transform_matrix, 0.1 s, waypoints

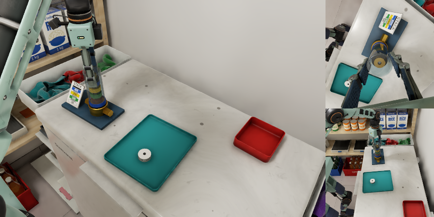R 454 319 167, 1 -1 -100, 68 74 0, 54. Base. Camera 97 -269 605, 58 48 -66, 65 -76 3
matrix: -0.735 0.678 0.013 0.454 0.678 0.735 -0.009 0.319 -0.016 0.002 -1.000 0.167; gripper: 0.054
base: 0.000 0.000 0.000

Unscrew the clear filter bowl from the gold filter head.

matrix: -0.976 0.219 0.003 0.454 0.219 0.976 -0.010 0.320 -0.005 -0.010 -1.000 0.166; gripper: 0.040
